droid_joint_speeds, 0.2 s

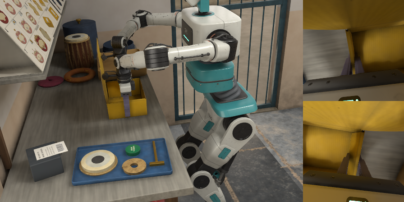R joints 88 37 -97 101 -92 83 -116, 454 -153 36, -1 0 -100, 0 -100 0, 28. L joints 98 23 -112 96 -85 71 -109, 458 85 22, 1 0 -100, 0 -100 0, 9. Torso joints 300. Base. Camera 503 1495 803, -10 -88 -46, -99 15 -6

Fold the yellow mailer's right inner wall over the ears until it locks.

[0.00, -0.01, 0.00, 0.01, -0.02, -0.01, 0.01, 1.00, 0.00, 0.00, 0.00, 0.00, 0.00, 0.00, -0.01, 1.00, 0.000, 0.000, 0.000, 0.00]
